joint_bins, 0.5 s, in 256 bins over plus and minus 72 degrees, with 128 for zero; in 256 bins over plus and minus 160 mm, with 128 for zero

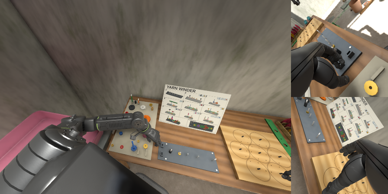R joints -29 77 23 94 112 -65 -66, 399 -462 209, 0 0 -100, 58 82 0, 81, tips 13 -10 103, 18 89 104, 3 90 105, -11 90 102, -24 88 86. L joints 16 50 -50 121 63 -57 -35, 330 104 83, 0 0 -100, -11 99 0, 25, tips 12 -20 104, 20 -58 105, 5 -58 105, -9 -34 55, -18 -33 50. Torso joints 808. Base. Camera 123 38 700, 61 34 -72, 49 -87 0

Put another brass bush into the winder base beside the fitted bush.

128 128 128 128 128 128 128 255 128 128 128 128 128 128 128 128 128 128 128 128 128 128 128 126 138 126 110 156 124 71 81 128 128 128 128 128 128 128 128 128 128 128 128 128 128 128 128 128 128 128
